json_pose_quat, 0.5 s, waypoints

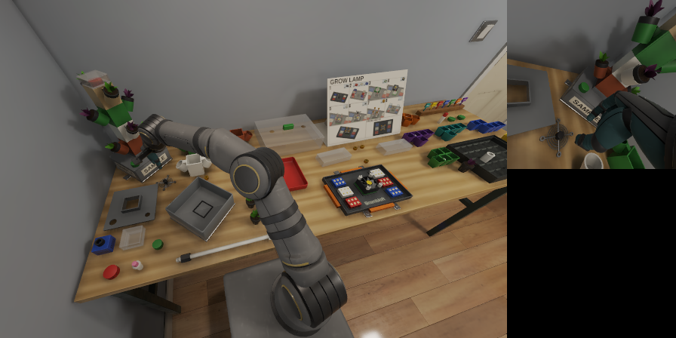R 556 350 118, -1 0 -100, 82 57 -1, 16, tips 13 19 105, 13 60 106, 5 37 62. Base. Camera 16 139 603, 65 -18 -74, -26 -96 0
{"arm": {"position": [0.556, 0.350, 0.118], "rotation": [0.003, -0.463, -0.886, 0.002], "gripper": 0.016, "thumb": [0.013, 0.019, 0.105], "index": [0.013, 0.060, 0.106], "middle": [0.005, 0.037, 0.062]}, "base": [0.000, 0.000, 0.000]}

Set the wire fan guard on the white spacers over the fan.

{"arm": {"position": [0.564, 0.356, 0.023], "rotation": [-0.003, -0.463, -0.886, 0.000], "thumb": [0.014, 0.020, 0.105], "middle": [0.005, 0.036, 0.062]}}
